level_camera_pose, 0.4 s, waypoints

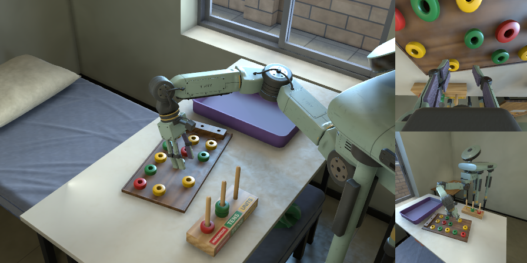R -22 989 1140, 28 94 -21, 58 1 81, 50. Base. Camera 1065, 1 61 79, 100 -2 0
R495747535528594479558501581050 B500500500

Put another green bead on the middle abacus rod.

R489750548528594480558500581050
